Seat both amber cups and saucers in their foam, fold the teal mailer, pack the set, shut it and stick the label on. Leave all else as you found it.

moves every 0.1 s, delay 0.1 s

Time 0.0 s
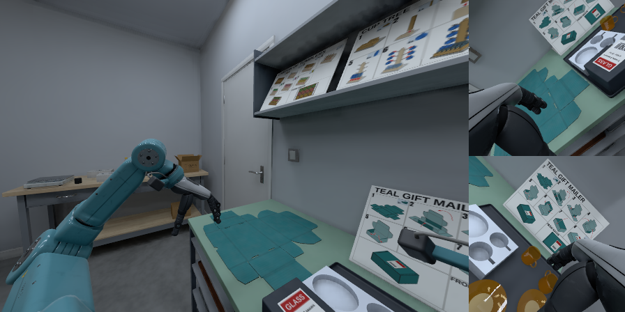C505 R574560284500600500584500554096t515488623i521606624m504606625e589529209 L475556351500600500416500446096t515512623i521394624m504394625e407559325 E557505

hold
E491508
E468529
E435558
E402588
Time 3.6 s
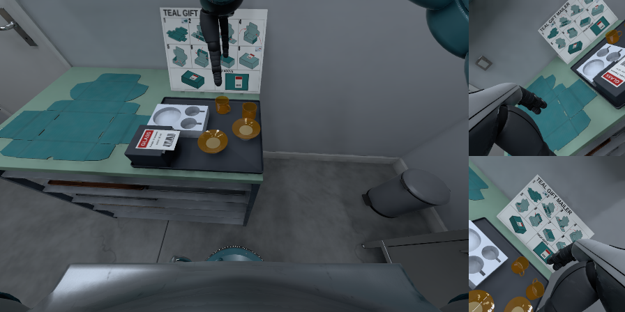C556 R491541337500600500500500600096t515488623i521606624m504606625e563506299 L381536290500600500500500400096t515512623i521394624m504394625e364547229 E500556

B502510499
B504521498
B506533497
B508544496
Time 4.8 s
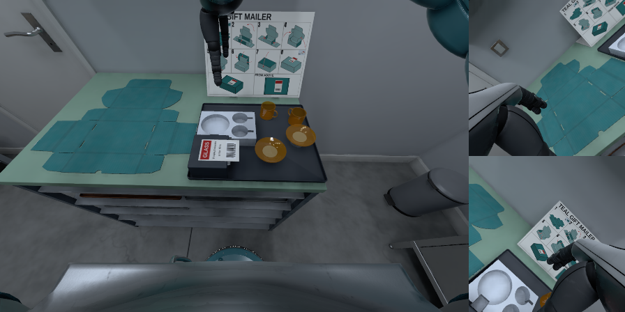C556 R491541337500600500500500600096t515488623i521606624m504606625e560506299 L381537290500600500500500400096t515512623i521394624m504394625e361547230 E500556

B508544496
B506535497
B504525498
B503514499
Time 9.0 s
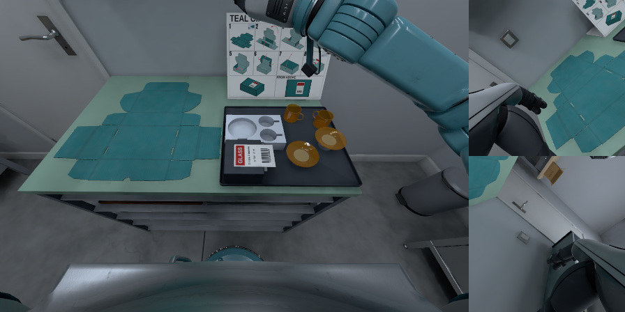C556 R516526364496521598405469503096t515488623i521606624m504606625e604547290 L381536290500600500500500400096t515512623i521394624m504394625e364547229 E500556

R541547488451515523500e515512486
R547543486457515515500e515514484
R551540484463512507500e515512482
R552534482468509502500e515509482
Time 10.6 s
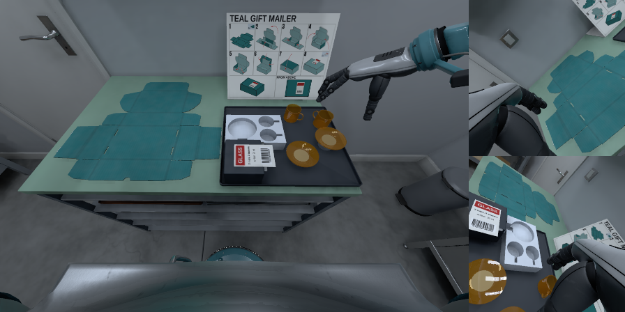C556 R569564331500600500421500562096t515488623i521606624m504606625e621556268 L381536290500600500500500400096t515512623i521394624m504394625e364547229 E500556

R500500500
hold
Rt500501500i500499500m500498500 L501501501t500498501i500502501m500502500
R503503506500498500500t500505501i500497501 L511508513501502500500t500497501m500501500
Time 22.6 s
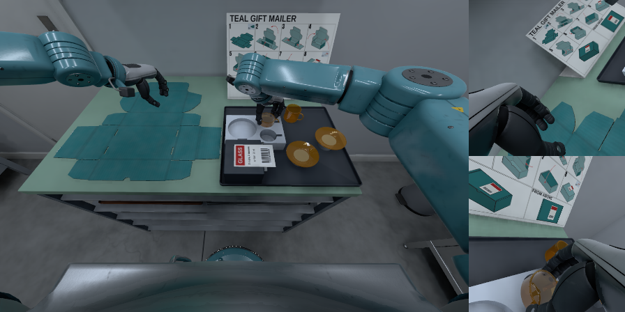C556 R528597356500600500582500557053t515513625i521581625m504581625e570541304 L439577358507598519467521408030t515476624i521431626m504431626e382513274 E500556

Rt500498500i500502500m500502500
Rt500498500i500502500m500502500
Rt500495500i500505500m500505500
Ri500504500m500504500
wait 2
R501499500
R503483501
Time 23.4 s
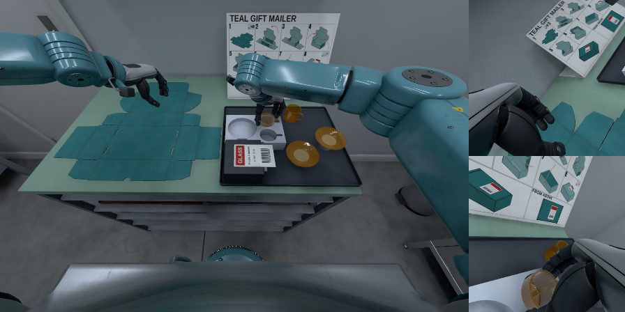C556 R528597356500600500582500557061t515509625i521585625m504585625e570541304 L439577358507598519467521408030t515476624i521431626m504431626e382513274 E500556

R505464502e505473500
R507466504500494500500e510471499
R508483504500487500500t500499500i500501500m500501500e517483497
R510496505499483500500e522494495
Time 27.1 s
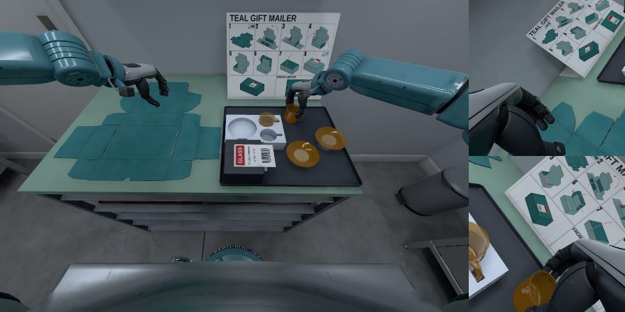C556 R555598369500600499476501597050t515513625i521579626m504579626e606539289 L439577358507598519467521408030t515476624i521431626m504431626e382512274 E500556

Rt500506499i500495499m500496499
Rt501514498i499493499m500495499
hold
Rt501514498i500491499m500494499
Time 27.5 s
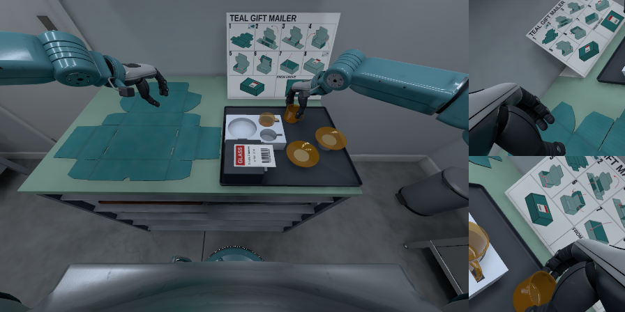C556 R556598369500600499476501597049t515514624i521577625m504578625e606539289 L439577358507598519467521408030t515476624i521431626m504431626e382512274 E500556

Rm500493499
hold
hold
R500487500e501491499
R500473500e502485498
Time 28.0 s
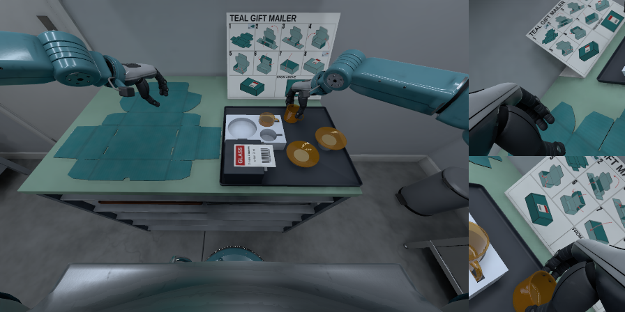C556 R555598369500600499476501597048t515514624i522577625m504577625e606538289 L439577358507598519467521408030t515476624i521431626m504431626e382512274 E500556

R500460499e503481497
R498456497500499500500e503481497
R491465490500494500500
R483479481500488500500
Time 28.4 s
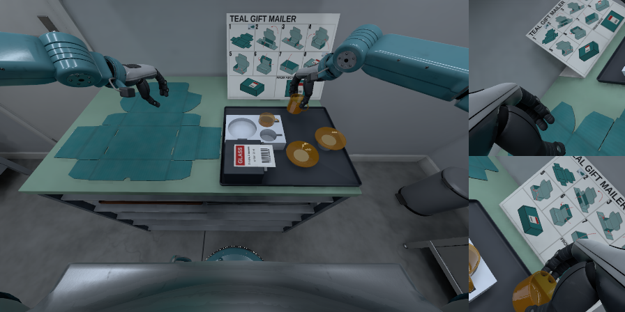C556 R555582369500600500474500597048t515514624i522577625m504577625e607531288 L439577358507598519467521408030t515476624i521431626m504431626e382513274 E500556

R477491475500484500500
R475497472500483500500
R474500470500482500500
R474501470499482500500
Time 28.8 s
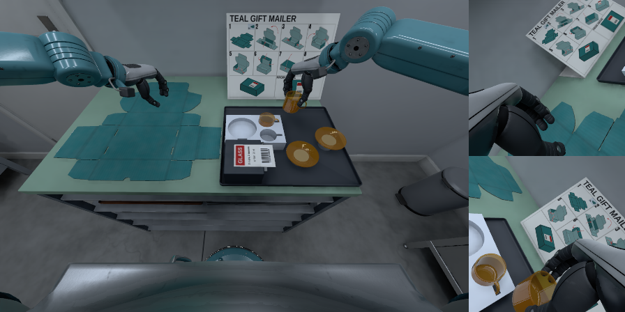C556 R545578358500600501453500588048t515514624i522577625m504577625e610531286 L439577358507598519467521408030t515476624i521431626m504431626e382513274 E500556

R473500471499482500500
R473500471499482500500e500498500
R475501473500482501500
R478504476500483501500t499514499i499491499
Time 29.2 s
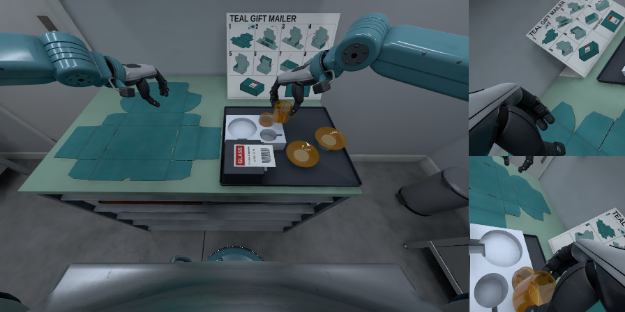C556 R534579345500600500431500573048t516514624i522577625m504577625e610531286 L439577358507598519467521408030t515476624i521431626m504431626e382513274 E500556

R484515482499489500500
R490522488499495500500
R495517494
R498507498500499501500
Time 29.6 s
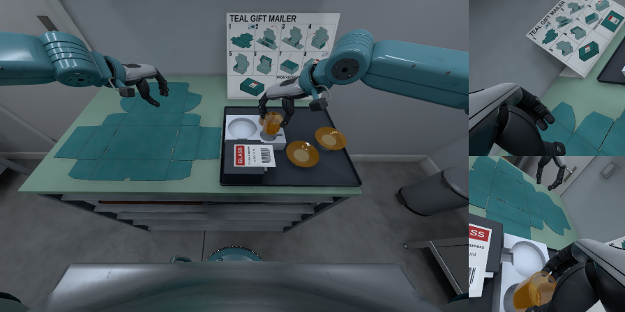C556 R528585338500600500422500563048t514513625i521576626m504577625e609535287 L439577358507598519467521408030t515476624i521431626m504431626e382513274 E500556

R500501500
R501500500500500500500
R500501500
R500508501
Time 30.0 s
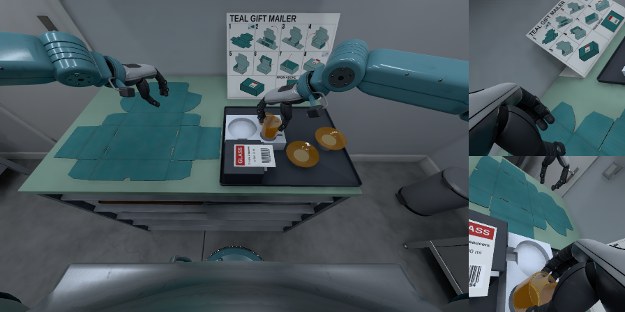C556 R528586338499600500422500562048t514513625i521576626m504577625e609535286 L439577358507598519467521408030t515476624i521431626m504431626e382513274 E500556

R500515501t502515498m501495499
R500513501
hold
R500500500
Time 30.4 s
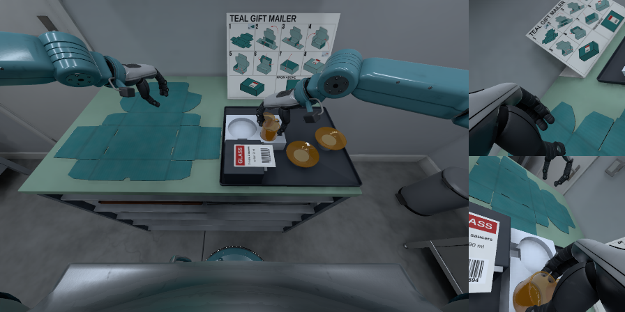C556 R528590339500600500422500562048t515513625i521576626m504577626e609537287 L439577358507598519467521408030t515476624i521431626m504431626e382513274 E500556

hold
hold
R500502500
R500504500
R500506500
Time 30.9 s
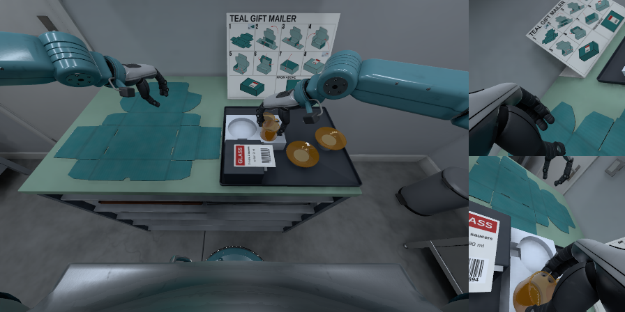C556 R528591339500600500422500562048t515513625i521577626m504577626e609538287 L439577358507598519467521408030t515476624i521431626m504431626e382513274 E500556

R500506500
R500506500
R500506500
R500506500
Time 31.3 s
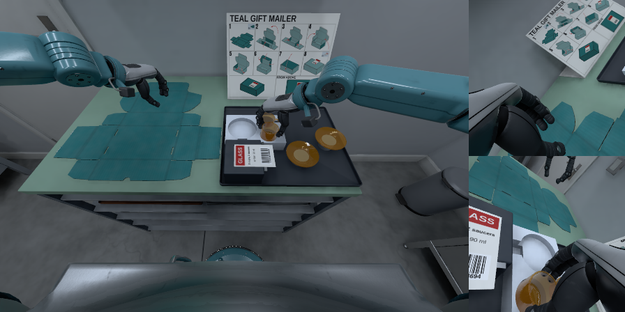C556 R528593339500600500422500562048t515513625i521577626m504577626e609539287 L439577358507598519467521408030t515476624i521431626m504431626e382513274 E500556

R500506500e500499500
R500506500
R500505500
R500506500
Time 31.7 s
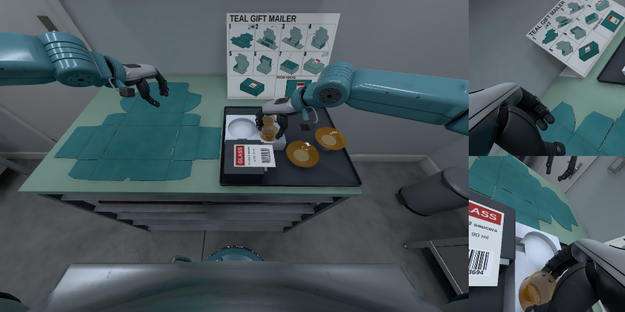C556 R528596339500600500422500562048t515513625i521577626m504577626e608539287 L439577358507598519467521408030t515476624i521431626m504431626e382513274 E500556

R500506500
R500506500
R500500500
hold
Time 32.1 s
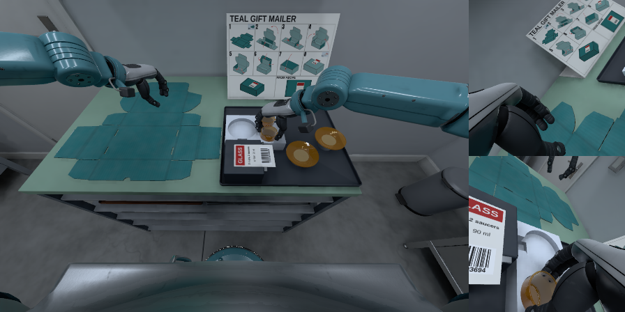C556 R528597339499600500422499562048t515513624i521577626m504577626e608540287 L439577358507598519467521408030t515476624i521431626m504431626e382513275 E500556

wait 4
Rt500510499i500494499m500496499
R501500500t500503500i500498500m500499500
Rt500499500i500501500m500501500
Rt500499500i500501500m500501500
Rt500498500i500502500m500502500
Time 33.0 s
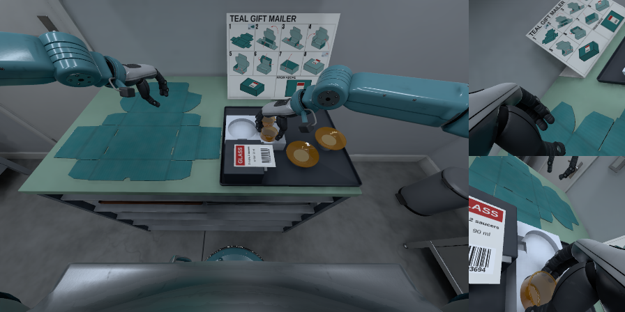C556 R528597339500600500422500562052t515511625i521579626m504579626e608540287 L439577358507598519467521408030t515476624i521431626m504431626e382513274 E500556

Rt500498500i500502500m500503500
Rt500495500i500507500m500507500
Rt500496500
Rt500499500
Ri500501500m500501500
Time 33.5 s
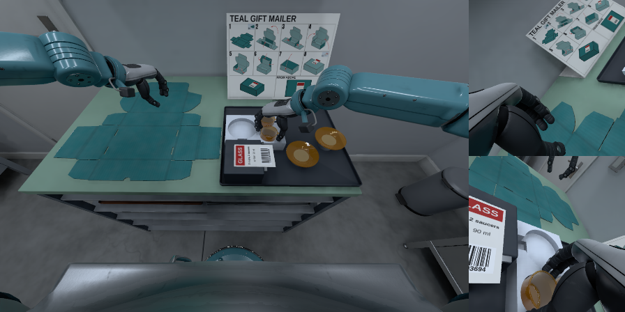C556 R528597339500600500422500562062t515508625i521585626m504585626e608540287 L439577358507598519467521408030t515476624i521431626m504431626e382513274 E500556

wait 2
R500498500 L500498500
R500493499e500503497 L500493500e504487499
R500486499e499502495 L500486499e507476498
R500480499501500500500e497498494 L501478499e508470497
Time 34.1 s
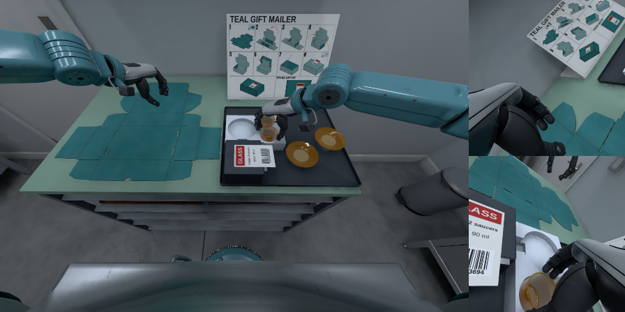C556 R528596339499600500422500562061t515509625i521585626m504585626e608543287 L439577359507598520467521408030t515476624i521431626m504431626e384510275 E500556

R500475500e497493494 L500474499e508468497
R500474500e496490494 L500474500501500500500e508467496
R500475500e496488495 L500476500e508469497
R500479500e496487496 L500479500e507474498
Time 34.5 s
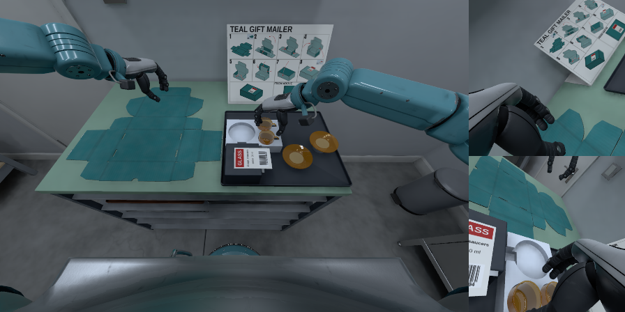C556 R528594343499600501422499562061t515509625i521585626m504585626e607548288 L440575363507598520467522408030t515476624i521431626m504431626e387506277 E500556

R500482500e496487496 L500482500e506477499
R500482500e496487496 L499482500e506477499
R500480500e496486496 L500479500e506476498
R500481500e496486496 L500480500e505477499
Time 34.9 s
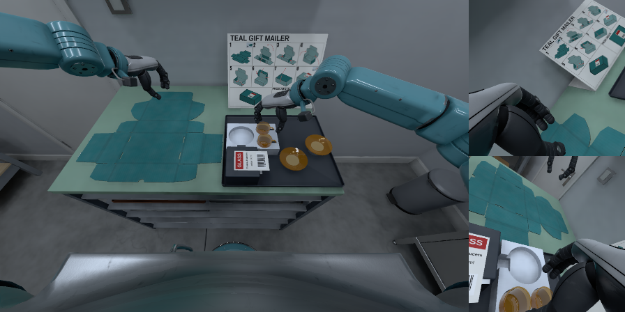C556 R528595346500600500422499562061t515509625i521585626m504585626e606550289 L439575366507598520467522408030t515476624i521431626m504431626e389504279 E500556

R499479500e495486496 L500480500e506476499
R499479500e495486496 L500479500e506475499
R500479500e495486496 L500479500e506476499
R500479500e495486496 L500479500499500500500e506476500
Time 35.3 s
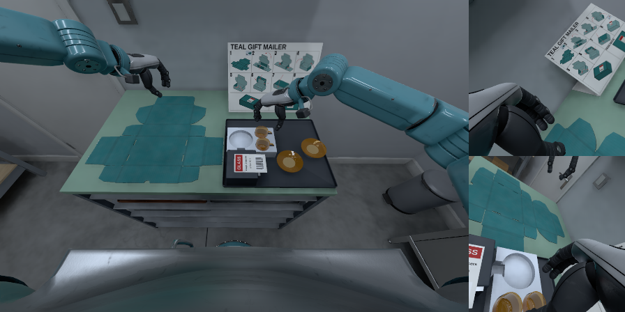C556 R528595349500600501422499562061t515509625i521585626m504585626e604554291 L439575369507598520467522408030t515476624i521431626m504431626e392503282 E500556

R500480500e494487496 L500480501e506476500
R501483501e494488496 L500483501e505478501
R500490501e494494496 L500490500e504485501
R500496500499500500500e495502498
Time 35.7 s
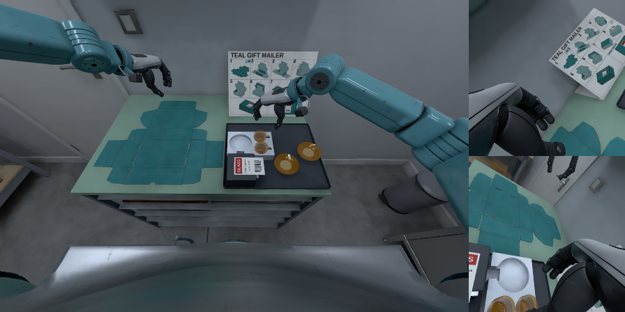C556 R528597352499600501422499562061t515509625i521585626m504585626e601559291 L440578371507598520467521408030t515476624i521431626m504431626e394503285 E500556

hold
L500500501
hold
hold
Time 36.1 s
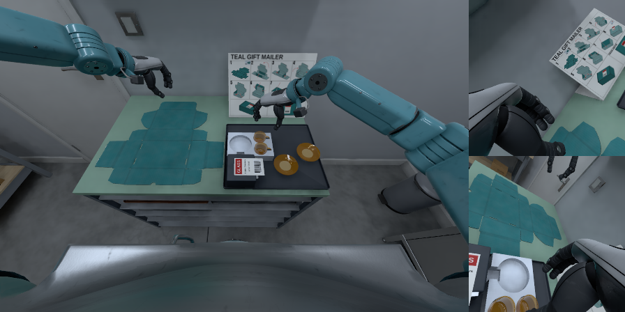C556 R528598352500600499422500562061t515509625i521585626m504585626e601560291 L439578371507598519467521408030t515476624i521431626m504431626e394504285 E500556

R502504494503507500500t500501500i500499500m500499500
R505509488505515501500t500504500i500498500
R506512485506518503500t500502500i500499500m500498500
R506511485506517503500t500503500
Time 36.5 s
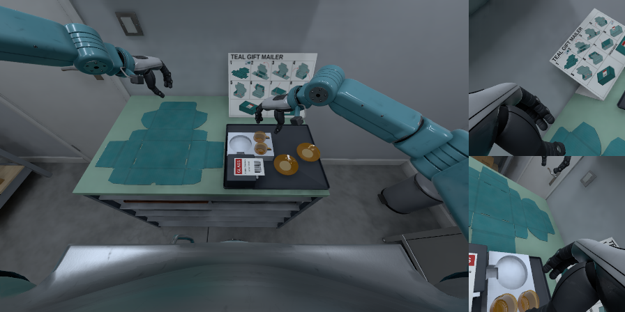C556 R529601348498600506433495574058t515511625i521584626m504584626e605563286 L439578371507598520467521408030t515476624i521431626m504431626e394504285 E500556

R505511485506517502500t500506499i500496499m500497499
R505511485506517502500t500499500i500501500m500499500
R505512485507517502500t500504500i500498500m500497500
R505511485507518502500t500499500i500498500
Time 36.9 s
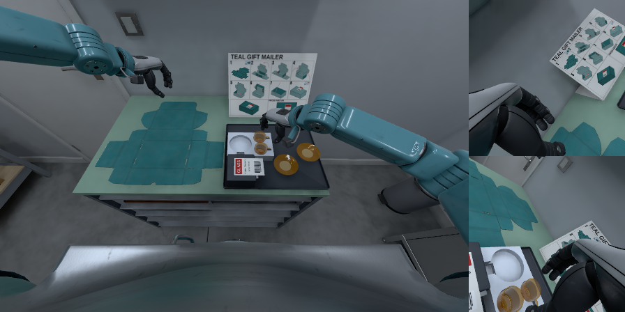C556 R532606342498599516454485587055t515513624i521583626m504582625e609569279 L439578371507598520467521408030t515476624i521431626m504431626e394504285 E500556

R505511486506518502500t500505500i500496500m500499500
R505511486506517502500t500501500i500498500m500498500
R505512486506517502500t500502500i500499500
R505512485506517502500t500499500i500499500m500498500
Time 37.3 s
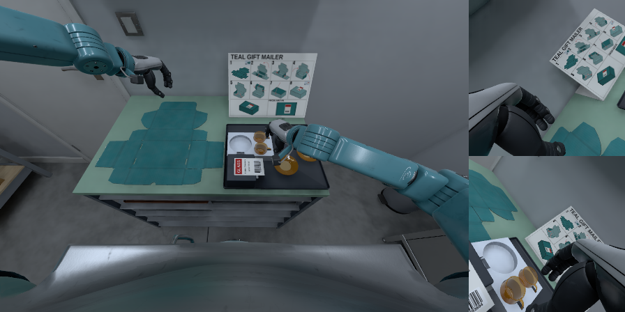C556 R534610337499597525478476595049t515516624i521579626m504579626e607577273 L439578371507598520467521408030t515476624i521431626m504431626e394504285 E500556

R505511485506518502500
R505511486507518502500t500501500i500498500m500498500
R506511486507517502500t500504500i500497500e490517490
R507510486507516502500t500502500m500498500
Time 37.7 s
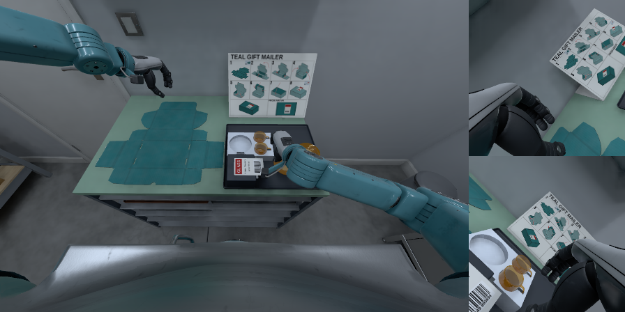C556 R537615331503594534504466594046t515516624i521578626m504577625e604586268 L439578371507598520467521408030t515476624i521431626m504431626e394504285 E500556

R509510485509510502500t500502500
R512512483511503501500t500506499i500495499m500497499
R515512481514497500500t499500500i500499500m500499500
R516512481516493500500t500504500i500497500m500498500
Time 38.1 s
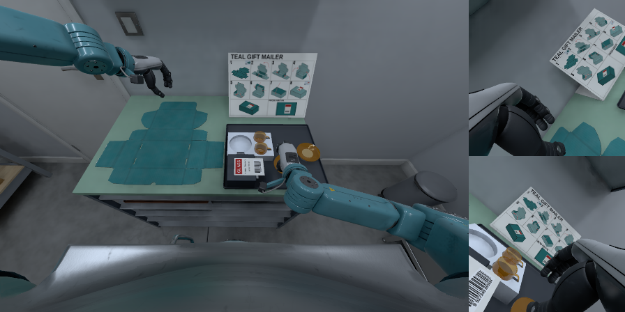C556 R541619324504588548511452587039t515521624i521574625m504575625e607588258 L439578371507598520467521408030t515476624i521431626m504431626e394503285 E500556

R517511481516491500500t500500501
R518511481516491499500t500502500
R519511481516491499500t500506499i500496499m500497499
R519511482516490500500t500504500i500495500m500495500
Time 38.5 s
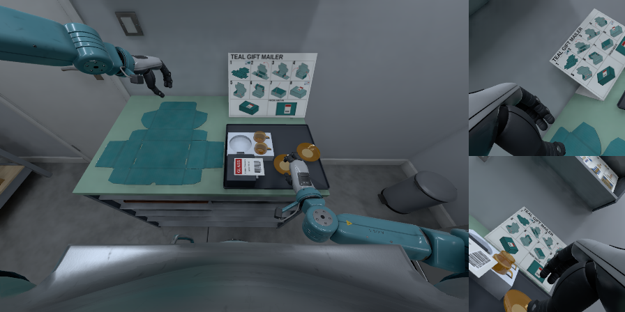C556 R549623317497574567500433574035t515522624i521572625m504574625e617582246 L439578371507598520467521408030t515476624i521431626m504431626e394503285 E500556

R518511484516490500500t500503500i500496500
R516513487516491500500t500501501m500496501
R511521495512493500500t500502500m500499500e498503499
R507527503508495500500t500507498i500496499m500498499e492510505
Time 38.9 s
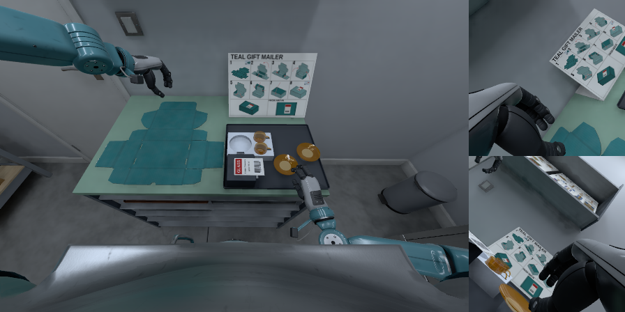C556 R555629312488559580492419558028t515526625i521568625m504569626e620580242 L439578371507598520467521408030t515476624i521431626m504431626e394503285 E500556

R503518505t500501500i500499500m500499500
R501507502t500499500m500499500
hold
hold
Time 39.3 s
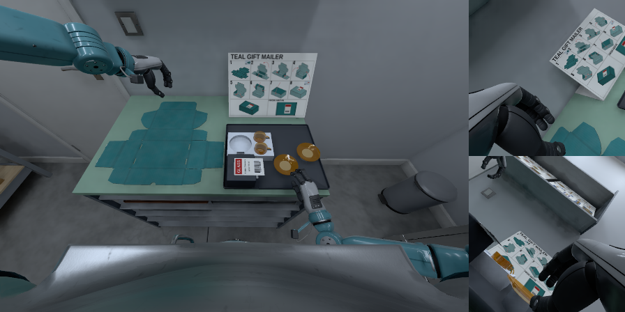C556 R556634313486556582491417555025t515527624i521567625m504568625e618582243 L439578371507598520467521408030t515476624i521431626m504431626e394503285 E500556

R500507511
R499515521
R498516522
R497512516
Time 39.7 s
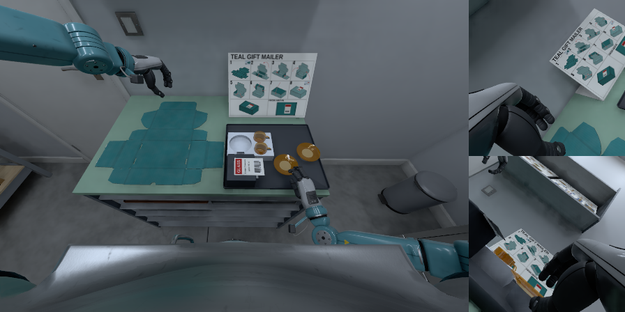C556 R555638320486556582491417555026t515526624i521567625m504568625e615585246 L439578371507598519467521408030t515476624i521431626m504431626e394503285 E500556

R498506509
hold
hold
Rt500502500i500498500m500497500
Rt500504500i500496500m500495500
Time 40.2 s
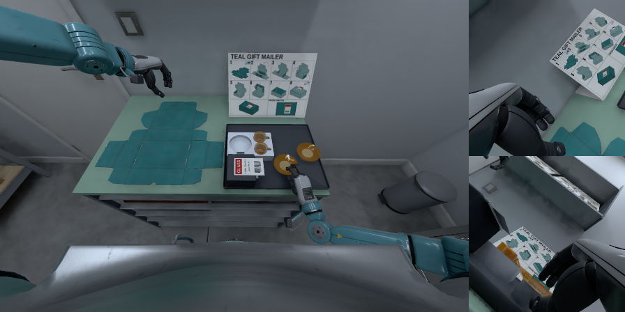C556 R555640322486556582491417555025t515527624i521567625m504567625e613586247 L439578371507598520467521408030t515476624i521431626m504431626e394503285 E500556

hold
Rt500504500i500496500m500495500
Rt500504500i500496500m500495500
Ri500496500m500495500
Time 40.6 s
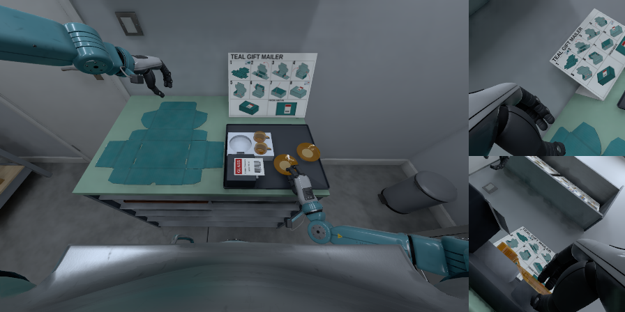C556 R555640322486556582491417555015t515531624i521562625m504561625e613586247 L439578371507598520467521408030t515476624i521431626m504431626e394503285 E500556

Rt500504500i500496500m500495500
Rt500504500i500496500m500495500
Rt500504500i500495500m500495500
Rt500504500i500495500m500499500
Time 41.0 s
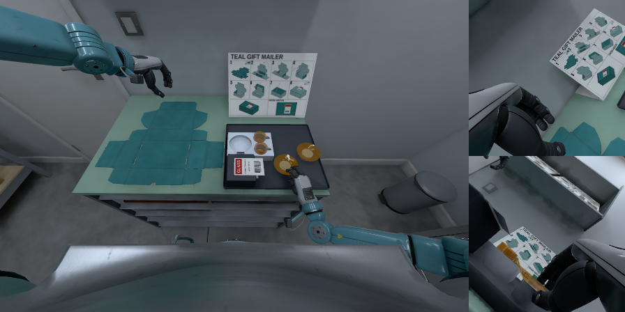C556 R555640322486556582491417555005t515536624i521557625m504556626e613586247 L439578371507598520467521408030t515476624i521431626m504431626e394503285 E500556

Rt500504500i500495500
Rt500504500
Rt500501500i500499500m500499500
Rt500506498i499495498m500496499
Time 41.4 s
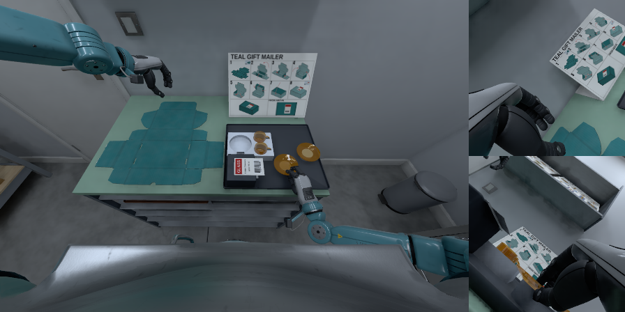C556 R555640322486556582491417555002t516538625i522554626m504556626e614586247 L439578371507598520467521408030t515476624i521431626m504431626e394503285 E500556

Rt501512495i499490496m500494497
Rt502517493i499487494m500493496
hold
Rt501516494i498487495
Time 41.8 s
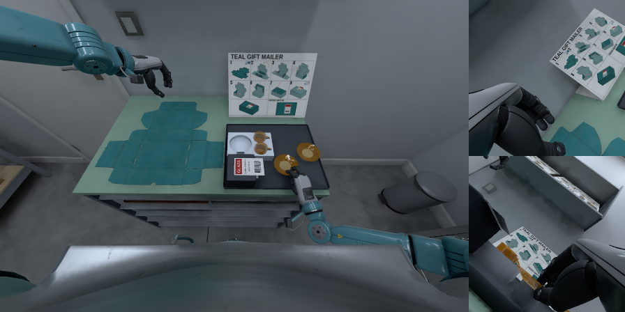C556 R555640322486556582491417555000t516540624i522553625m504554625e614586247 L439578371507598520467521408030t515476624i521431626m504431626e394503285 E500556

hold
hold
R501491499
R501481496501500500500
R502470490504500501500
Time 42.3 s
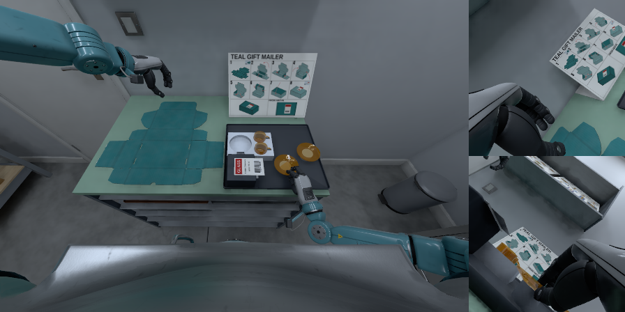C556 R555637322486556582490417555000t515540624i520552626m504554625e615584246 L439578371507598520467521408030t515476624i521431626m504431626e394503285 E500556

R503463484506500501500
R503459481507500501500
R503461482507500501500
R502476489
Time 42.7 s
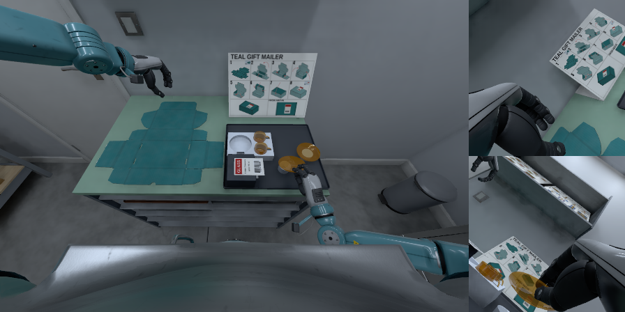C556 R556622315486549586491413548000t515541624i520553626m504554625e622577242 L439578371507598520467521408030t515476624i521431626m504431626e394503285 E500556

hold
R500499500
hold
B500501500
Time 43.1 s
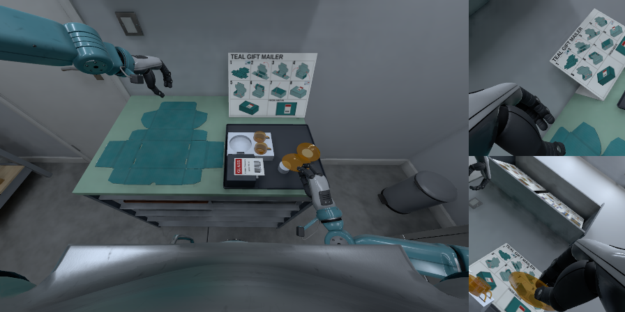C556 R556617313485547587492412546000t515541624i520553626m504554625e622576241 L439578371507598520467521408030t515476624i521431626m504431626e394503285 E500556

B500508500
B499521500
B499535499
B499547499
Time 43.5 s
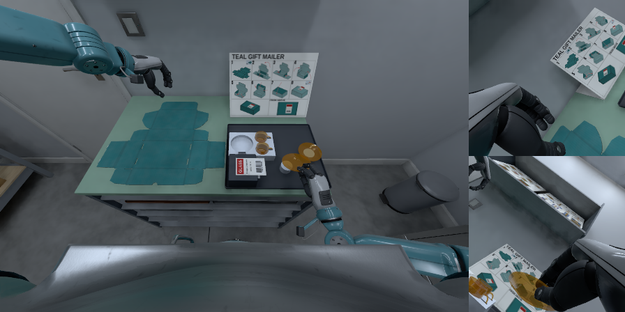C556 R556618313485547587492412546000t515541624i520553626m504554625e619576241 L439578371507598519467521408030t515476624i521431626m504431626e391503285 E500556

B499555499
B498559499
B498558498
B499553498
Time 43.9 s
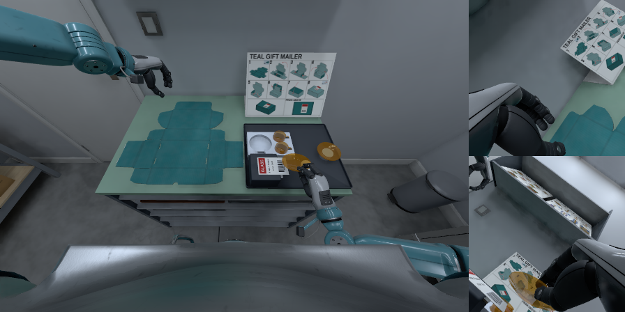C556 R556618313485547587492412546000t515541624i520553626m504554625e619576241 L439578371507598519467521408030t515476624i521431626m504431626e391503285 E500556

B499544499
Ri500487494m501495499 B499532500
B500518500
hold
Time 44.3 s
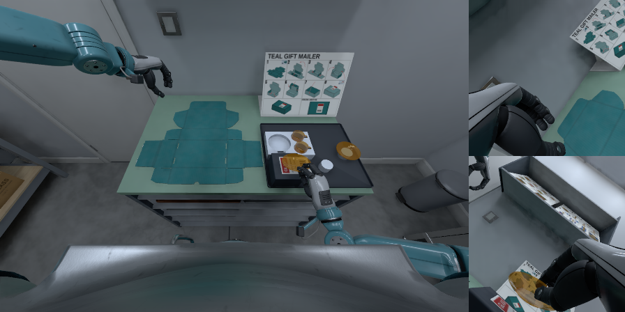C556 R557617313486547587492412546000t515541624i520553626m504554625e623576241 L440578371508598520467521408030t515476624i521431626m504431626e394503285 E500556

hold
hold
hold
hold
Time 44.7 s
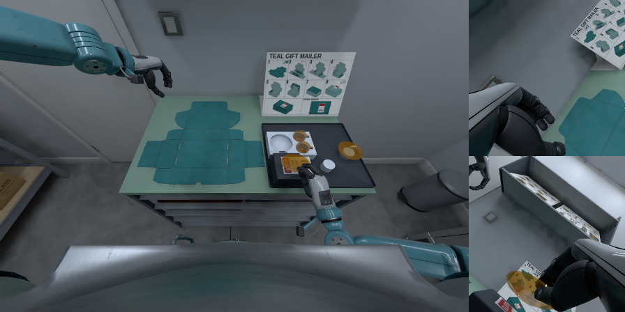C556 R556618313485547587492412546000t515541624i520553625m504554626e622576241 L439578371507598520467521408030t515476624i521431626m504431626e394503285 E500556

Rm500494496
hold
hold
hold
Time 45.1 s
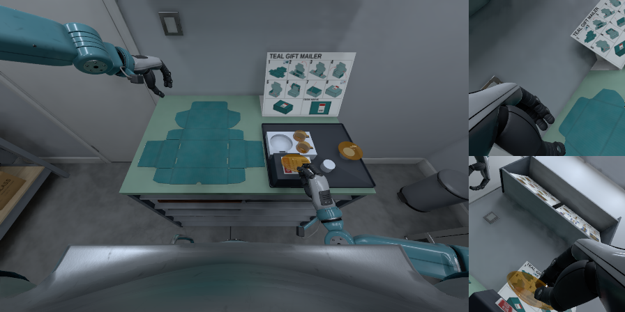C556 R556618313485547587492412546000t515541624i520553625m504554625e622576241 L439578371507598520467521408030t515476624i521431626m504431626e394503285 E500556

R496500511500508500500
R492500522499516500500
R489500528499519500500
R489499528499519500500
